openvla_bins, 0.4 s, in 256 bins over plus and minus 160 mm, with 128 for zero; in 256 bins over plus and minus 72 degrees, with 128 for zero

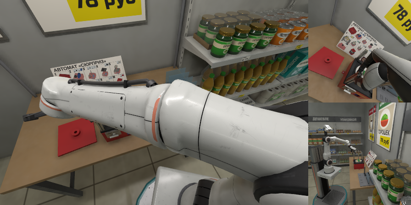R -263 58 582, 2 64 77, -30 -73 61, 4, tips 21 48 176, 22 82 178, 10 64 89, -15 60 80, -31 59 72. Base. Camera 722, 0 -64 -77

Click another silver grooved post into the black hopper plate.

128 128 128 128 129 129 8 125 106 135 125 149 136 128 128 128 128 128 128 128 128 128 128 128 128
